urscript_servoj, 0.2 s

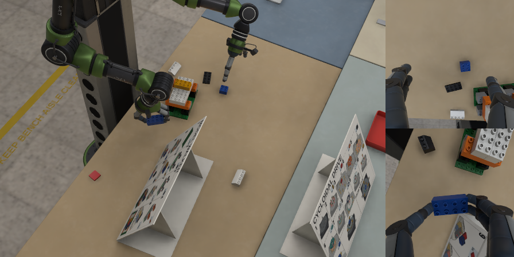R joints -24 -23 98 -1 -107 -20, 227 -125 95, 2 24 -97, 76 63 17, 57, tips 0 -36 144, 12 38 147, -12 38 147. L joints 25 -15 95 37 -95 68, 331 265 113, 0 0 -100, 9 -100 0, 126, tips 0 79 144, 12 -78 144, -12 -79 144. Torso joints 822. Base. Camera 941 -926 1536, -32 48 -82, 81 58 2
servoj([-0.4219, -0.3932, 1.7179, -0.0110, -1.8706, -0.3458]) # right
rq_move(140) # right
set_thumb([0.000, -0.036, 0.144]) # right
set_index([0.012, 0.038, 0.147]) # right
set_middle([-0.012, 0.038, 0.147]) # right
servoj([0.4374, -0.2646, 1.6622, 0.6498, -1.6519, 1.1953]) # left
rq_move(0) # left
set_thumb([0.000, 0.079, 0.144]) # left
set_index([0.012, -0.078, 0.144]) # left
set_middle([-0.012, -0.079, 0.144]) # left
set_torso([0.822])
set_base([0.000, 0.000, 0.0000])

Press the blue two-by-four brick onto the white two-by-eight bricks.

servoj([-0.6255, -0.3884, 1.7608, -0.1598, -1.7894, -0.6738]) # right
rq_move(170) # right
set_thumb([0.000, -0.002, 0.132]) # right
set_index([0.012, 0.009, 0.140]) # right
set_middle([-0.012, 0.009, 0.140]) # right
set_thumb([0.000, 0.079, 0.143]) # left
set_index([0.012, -0.079, 0.144]) # left
set_base([0.000, 0.000, -0.0001])
